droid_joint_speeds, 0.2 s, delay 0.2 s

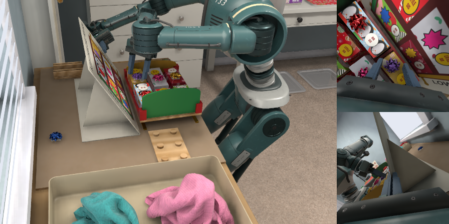R joints 59 41 -77 48 -14 91 -81, 512 -196 133, -15 99 -1, 86 13 -50, 3. L joints 89 0 -100 97 -100 94 -33, 381 -42 112, 18 22 -96, 76 -65 -1, 55. Torso joints 357. Base. Camera 433 1240 817, -11 -82 -56, -99 11 4

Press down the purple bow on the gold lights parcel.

[0.00, 0.00, 0.00, 0.00, 0.00, 0.00, 0.00, 1.00, -0.10, 0.22, 0.17, 0.02, 0.17, -0.19, -0.21, 0.87, 0.000, 0.000, 0.000, 0.00]
